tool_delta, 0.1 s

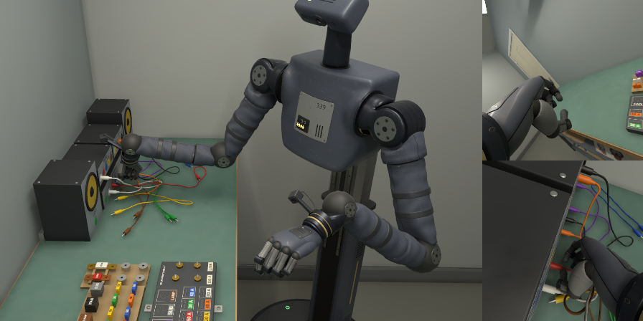R -427 900 1436, -37 90 -21, 9 26 96, 6, tips 14 33 105, 18 62 107, 7 45 63, -10 43 56, -22 42 51. L 66 666 710, -44 82 -37, 63 57 53, 9, tips 18 -30 106, 18 -65 108, 7 -43 74, -10 -40 66, -21 -39 59. Base. Camera 929, 1 48 88, 100 -2 0

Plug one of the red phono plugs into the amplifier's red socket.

R471508461501498493504t503497501i499502500m500498507r500499505l500499504 L500500499t500500500i500500500m500500500r500500499l500500500 B500500500
